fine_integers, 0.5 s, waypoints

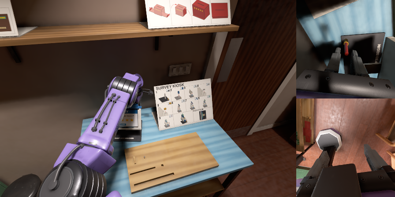R 344 -395 392, 0 0 -100, 0 -100 0, 94. L 513 636 131, 1 -3 -100, -83 -56 0, 28. Base. Head 49 37. Camera 108 66 745, 52 60 -60, 75 -66 0
34427,-39484,39227,31405,-7,9,9400,51340,63604,13127,27570,-14659,392,2816,0,0,0,8554,6456

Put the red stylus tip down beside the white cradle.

34395,-39514,39228,31406,0,17,9400,49204,67977,21085,27589,-14675,392,2816,-3,-2,5,8548,6457
